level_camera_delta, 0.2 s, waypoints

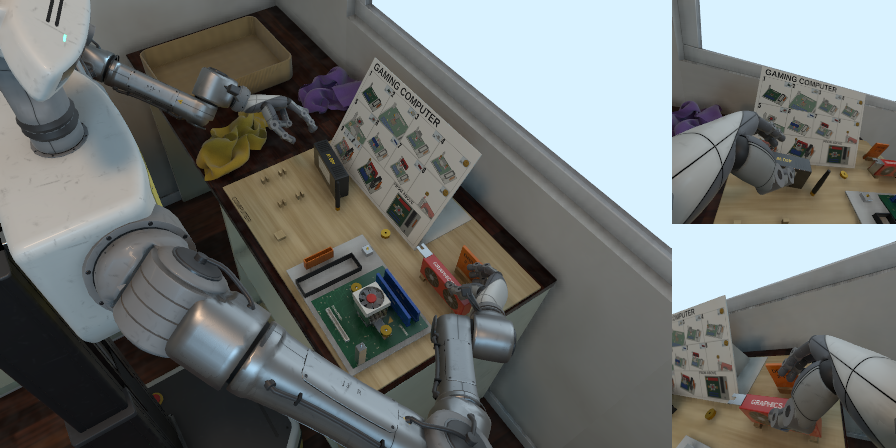R 277 1003 620, -43 62 66, 85 3 53, 49, tips 13 18 134, 25 83 136, 6 83 135, -11 84 131. L -104 948 1003, 52 64 -57, -74 0 -67, 51, tips 17 -42 133, 24 -109 135, 6 -109 136, -11 -46 60. Base. Camera 1133, 0 79 61, 100 0 0

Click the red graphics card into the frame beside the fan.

R499501501t500500500i500500500m500500500r500500500 L500500500500500500499t500500500i500500500m500501500r500500500 B500500500
